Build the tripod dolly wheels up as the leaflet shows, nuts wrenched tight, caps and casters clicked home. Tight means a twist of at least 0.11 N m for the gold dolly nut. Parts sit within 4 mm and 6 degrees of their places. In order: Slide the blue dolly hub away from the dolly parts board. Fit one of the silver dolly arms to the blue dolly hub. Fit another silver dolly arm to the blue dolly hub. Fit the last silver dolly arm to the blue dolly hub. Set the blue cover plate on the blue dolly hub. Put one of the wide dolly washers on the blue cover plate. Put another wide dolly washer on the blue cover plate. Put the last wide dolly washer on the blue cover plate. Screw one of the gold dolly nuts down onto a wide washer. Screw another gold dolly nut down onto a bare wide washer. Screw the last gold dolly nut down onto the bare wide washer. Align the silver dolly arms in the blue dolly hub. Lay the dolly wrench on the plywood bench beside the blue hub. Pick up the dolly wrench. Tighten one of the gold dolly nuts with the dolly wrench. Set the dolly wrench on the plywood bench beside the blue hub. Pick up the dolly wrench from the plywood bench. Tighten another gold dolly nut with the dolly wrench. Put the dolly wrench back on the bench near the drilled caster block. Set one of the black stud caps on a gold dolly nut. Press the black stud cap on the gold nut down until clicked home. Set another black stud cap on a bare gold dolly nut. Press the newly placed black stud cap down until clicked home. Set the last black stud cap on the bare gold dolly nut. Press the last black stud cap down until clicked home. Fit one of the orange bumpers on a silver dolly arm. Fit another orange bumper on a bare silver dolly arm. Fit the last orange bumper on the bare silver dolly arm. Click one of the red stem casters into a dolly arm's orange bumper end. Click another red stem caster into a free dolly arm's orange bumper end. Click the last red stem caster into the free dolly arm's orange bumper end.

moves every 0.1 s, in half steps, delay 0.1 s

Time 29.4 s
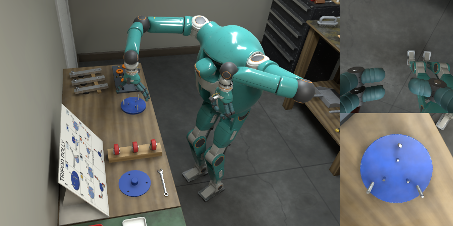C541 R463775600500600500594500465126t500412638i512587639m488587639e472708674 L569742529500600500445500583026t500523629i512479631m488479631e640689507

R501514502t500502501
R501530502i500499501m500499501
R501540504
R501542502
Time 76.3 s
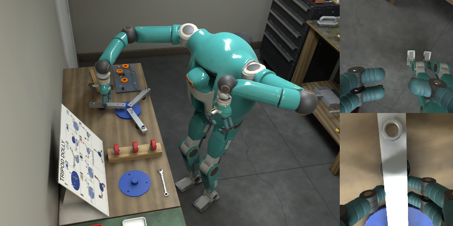C541 R429785591500600501500499600022t500480645i512519646m488519646e456717660 L564741506500600500439500579026t500523629i512479631m488479631e636689489

R500510500
R500510500
R500510500
R500510500
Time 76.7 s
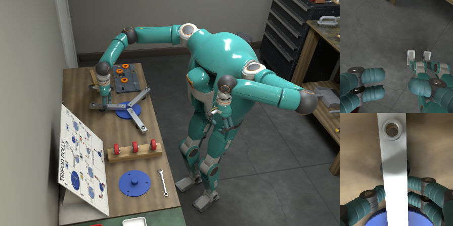C541 R429787591500600501500499600022t500480645i512519646m488519646e456718660 L564741506500600500439500579026t500523629i512479631m488479631e636689489

R500510500
R500510500
R500512500
hold
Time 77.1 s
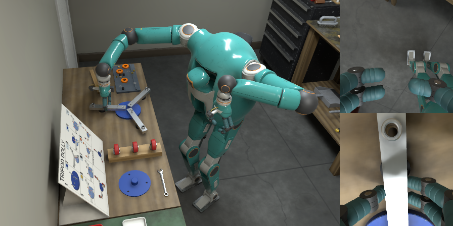C541 R429789591500600500500500600022t500480645i512519646m488519646e456719660 L564741506500600500439500579026t500523629i512479631m488479631e636689489

R499498502
hold
hold
hold
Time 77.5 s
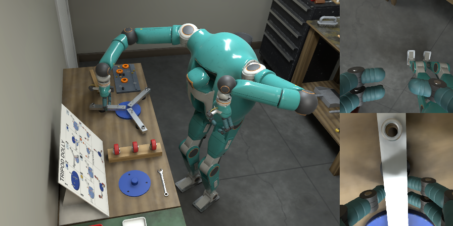C541 R429789591500600501500499600022t500480645i512519646m488519646e456719660 L564742506500600500439500579026t500523629i512479631m488479631e636689489

R500500500
hold
R500502500t500509497i500493498m500492498
Rt500499500i500499500m500499500
Rt500498500i500501500m500501500
Rt500498500i500503500m500503500
R500502500t500497500i500504500m500504500
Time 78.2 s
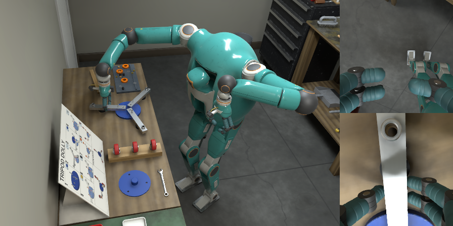C541 R429789591500600501500499600026t500477645i512520646m488521646e456719660 L564741506500600500439500579026t500523629i512479631m488479631e636689489

Rt500493500i500508500m500509500
Rt500493500
Ri500506500
hold
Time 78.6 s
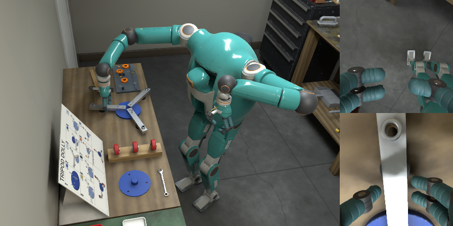C541 R429789591500600501500499600040t500471645i512528646m488528647e456719660 L564741506500600500439500579026t500523629i512479631m488479631e636689489

hold
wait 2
R500492500
R500478500
R500456500
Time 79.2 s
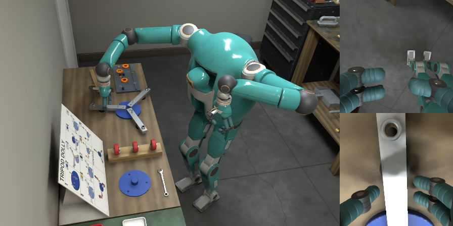C541 R429788591500600501500499600043t500470645i512530646m488530647e456719660 L564741506500600500439500579026t500523629i512479631m488479631e636689489

R502436501
R503418497
R504408493
R516414476
